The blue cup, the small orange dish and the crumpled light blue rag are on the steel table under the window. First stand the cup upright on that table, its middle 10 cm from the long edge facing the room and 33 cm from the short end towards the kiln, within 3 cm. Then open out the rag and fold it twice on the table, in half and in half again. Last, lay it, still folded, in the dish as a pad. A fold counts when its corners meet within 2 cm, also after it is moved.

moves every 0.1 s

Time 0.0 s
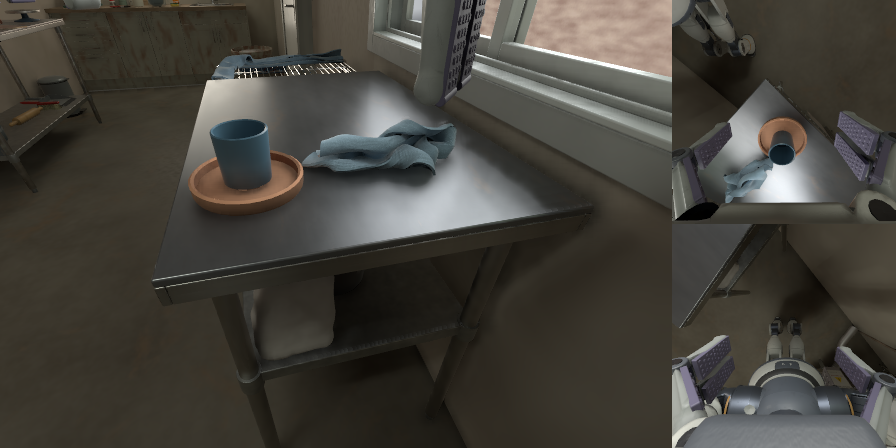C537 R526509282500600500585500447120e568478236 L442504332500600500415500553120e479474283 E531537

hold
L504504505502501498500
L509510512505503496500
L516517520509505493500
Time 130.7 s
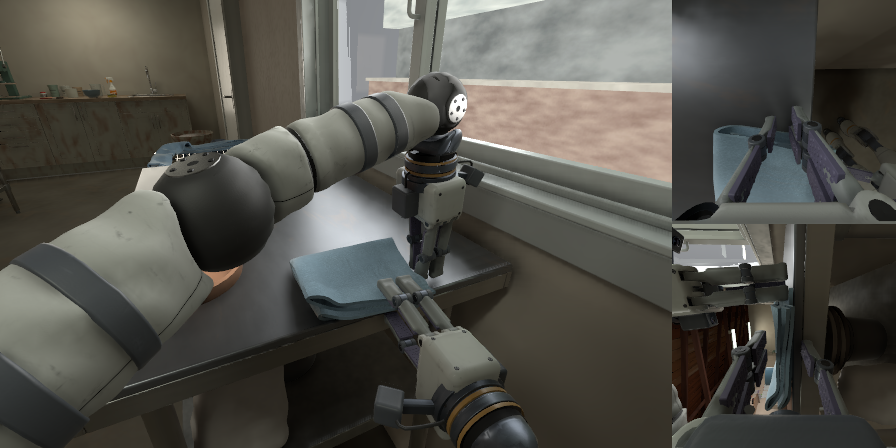C525 R520567336473503596501600497044e599556257 L534564357508599511540507408019e477523311 E521525

hold
R501500498500500500460
R501500497500500499460
R500500498500500499460
hold
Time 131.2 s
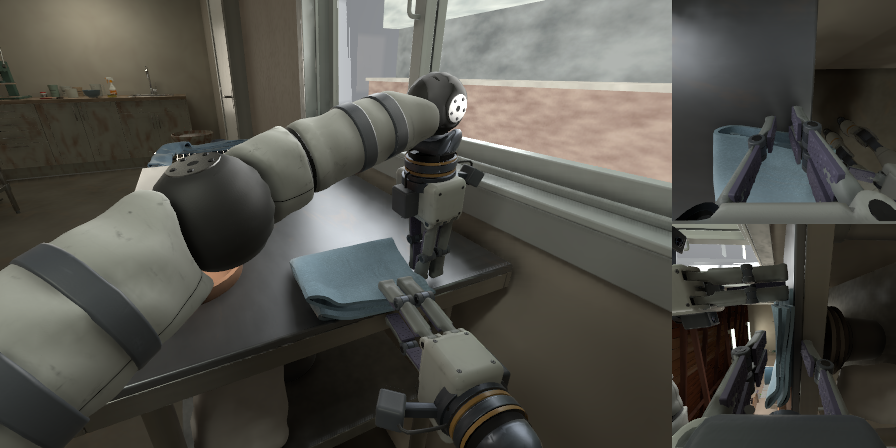C525 R521566335473504596501600497044e599555257 L534564357508599511540507408019e477523311 E521525

hold
R500500500500500500460
hold
R500500500
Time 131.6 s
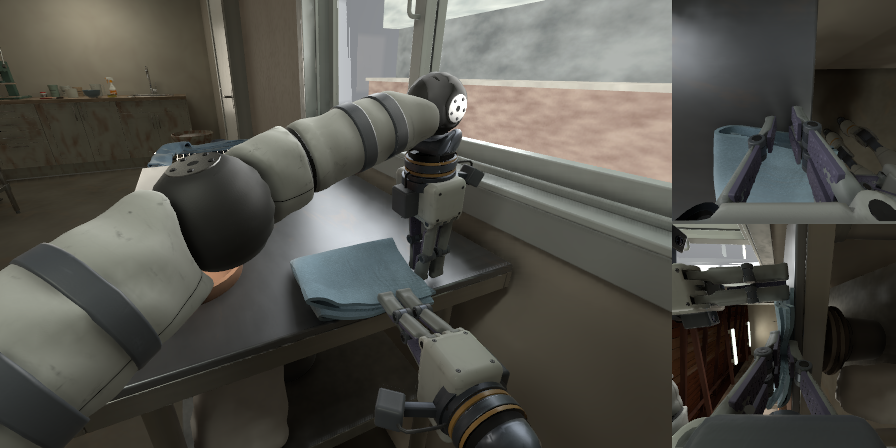C525 R521566335473504596501600497007e599555257 L534564357508599511540507408019e477523311 E521525

R501493502497500500500
R501486503494499499500
R501481505492498497500
R501481507492497497500
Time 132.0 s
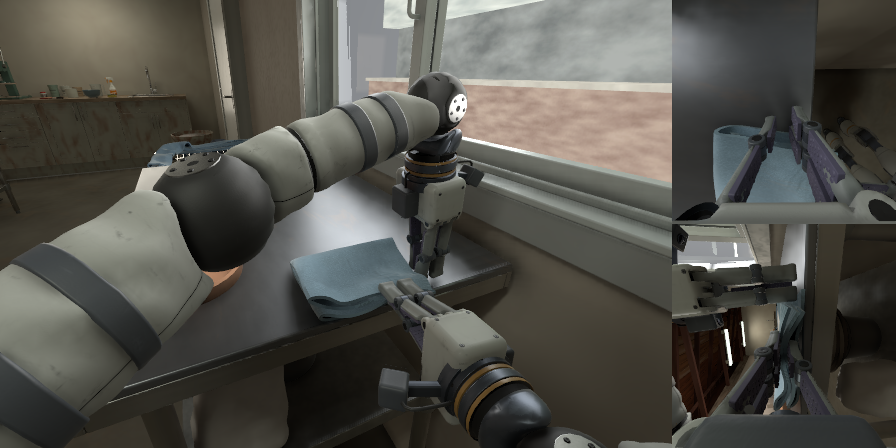C525 R521562336472511595503599490007e600548258 L534564357508599511540507408019e477523311 E521525

R502484507492497497500
R502488506493497498500
R501492503
hold
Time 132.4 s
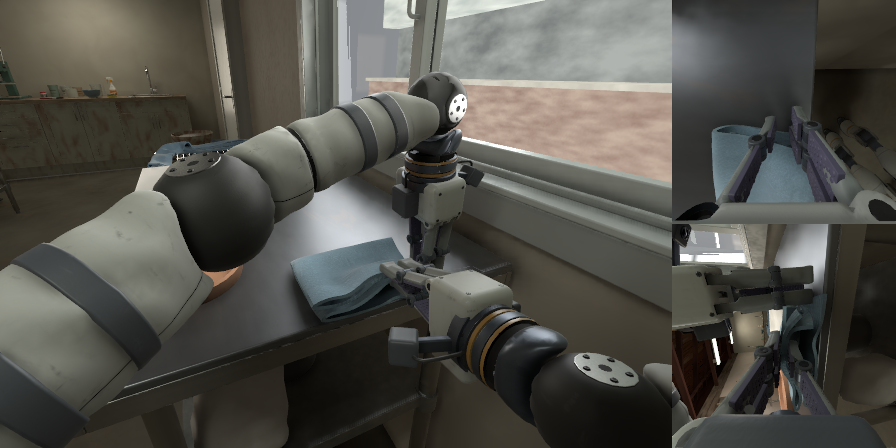C525 R521556339469520593507598481007e600538258 L534564357508599511540507408019e477523311 E521525

hold
hold
hold
R502501503501498496500
R505503505502495493500
